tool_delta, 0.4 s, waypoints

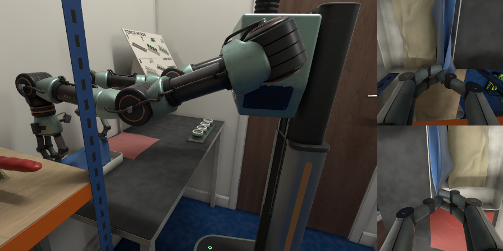R -342 335 751, 15 98 -14, -93 19 31, 0, tips 0 -6 142, 12 6 144, -12 6 144. L -407 334 567, 8 100 -4, 94 -8 -33, 0, tips 0 3 141, 12 -5 144, -12 -7 143. Base. Camera 1216, 1 34 94, 100 -3 0

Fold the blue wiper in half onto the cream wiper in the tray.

R500512504496498501500t500521487i500483491m500484492 L499489505503501500500t500481488i500517491m500514493 B500500500
